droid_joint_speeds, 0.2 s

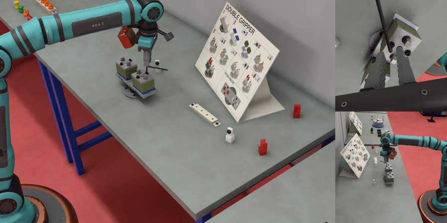R joints 11 8 84 5 94 -144, 707 -107 164, -9 10 -99, -73 -69 0, 18. Base. Camera -32 -1460 1119, 40 68 -62, 82 -56 -8

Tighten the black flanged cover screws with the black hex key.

[0.00, 0.00, 0.00, 0.00, 0.00, 0.00, 0.84, 0.000, 0.000, 0.00]
